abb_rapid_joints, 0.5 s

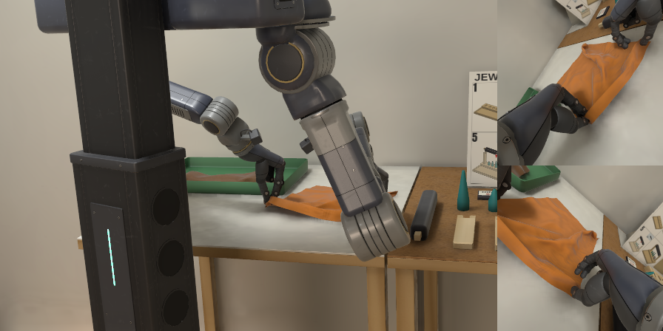R joints 77 24 -105 115 10 -72 23, 419 -121 795, 1 0 -100, 97 24 0, 24, tips 15 28 124, 23 67 125, 6 68 125, -10 41 63, -22 39 57. L joints 50 74 -122 121 21 -59 78, 391 104 811, 0 0 -100, -95 32 0, 0, tips 15 -36 126, 24 -48 125, 8 -49 127, -10 -43 56, -22 -42 51. Torso joints 549. Base. Camera -875 -887 1281, 75 62 -24, 63 -78 -7
T_ROB_R: MoveAbsJ [77.1,24.4,-105.2,115.0,10.0,-72.2,23.2], vmax, fine, tool0;
T_ROB_R: g_MoveTo 24.2;
T_ROB_R: Set_thumb [15.4,28.4,123.8];
T_ROB_R: Set_index [23.3,67.3,125.3];
T_ROB_R: Set_middle [5.9,67.8,124.6];
T_ROB_R: Set_ring [-9.6,40.7,63.4];
T_ROB_R: Set_little [-21.7,39.4,57.2];
T_ROB_L: MoveAbsJ [49.5,74.5,-122.1,120.6,20.7,-58.9,78.0], vmax, fine, tool0;
T_ROB_L: g_MoveTo 0.0;
T_ROB_L: Set_thumb [15.0,-36.0,125.7];
T_ROB_L: Set_index [24.5,-47.7,124.9];
T_ROB_L: Set_middle [8.2,-49.1,126.5];
T_ROB_L: Set_ring [-10.2,-43.1,56.1];
T_ROB_L: Set_little [-22.0,-41.7,51.0];
Set_torso [549.1];
Set_base [0.0,0.0,0.0];

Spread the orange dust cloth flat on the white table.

T_ROB_R: MoveAbsJ [77.1,24.4,-105.4,114.5,9.9,-71.9,23.2], vmax, fine, tool0;
T_ROB_R: g_MoveTo 19.2;
T_ROB_R: Set_thumb [15.4,33.4,122.8];
T_ROB_R: Set_index [23.4,63.8,124.8];
T_ROB_R: Set_middle [5.9,64.3,124.1];
T_ROB_R: Set_ring [-9.5,40.6,64.0];
T_ROB_R: Set_little [-20.6,39.3,57.9];
T_ROB_L: MoveAbsJ [49.2,74.3,-121.9,120.2,20.8,-59.0,78.0], vmax, fine, tool0;
T_ROB_L: g_MoveTo 0.4;
T_ROB_L: Set_thumb [16.5,-59.1,117.5];
T_ROB_L: Set_index [20.9,-39.0,121.3];
T_ROB_L: Set_middle [5.4,-39.4,120.5];
T_ROB_L: Set_ring [-10.8,-42.6,55.5];
T_ROB_L: Set_little [-21.4,-41.0,51.3];
Set_base [-0.1,0.0,0.0];
